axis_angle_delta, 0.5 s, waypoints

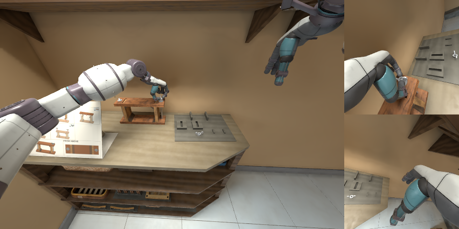R 738 -228 423, 0 0 -100, 98 -17 0, 119, tips 21 -14 152, 30 130 154, 6 130 155. L 875 273 186, 4 -5 -100, -84 54 -6, 7, tips 25 -37 133, 27 -73 136, 9 -56 78. Camera 228 23 546, 79 21 -58, 26 -97 0

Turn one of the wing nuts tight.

right position: 0.0 0.0 0.1; rotation: -0.50 0.28 0.82 0.3; thumb: 0.0 0.0 0.0
left position: -1.0 0.8 2.2; rotation: 0.71 0.71 0.01 3.1; gripper: 2.5; thumb: -0.1 1.3 0.1; index: -0.3 -1.6 -0.1; middle: 0.0 0.2 1.1
